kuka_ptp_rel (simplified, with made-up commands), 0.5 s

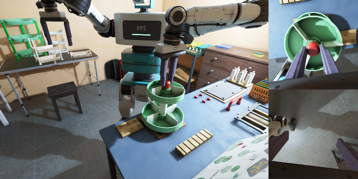R joints 114 -5 66 121 56 98 57, 183 -487 341, 0 0 -100, 0 -100 0, 128. L joints 112 44 -98 122 -73 88 120, 359 154 238, 0 0 -100, 69 -72 0, 35. Torso joints 391. Base. Camera 927 126 517, -85 -18 -50, -21 98 0

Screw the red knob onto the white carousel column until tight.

L: PTP_REL {A1 -1.46, A2 0.12, A3 1.66, A4 -0.10, A5 -0.48, A6 1.11, A7 -28.72}
L: GRIP(24.4)
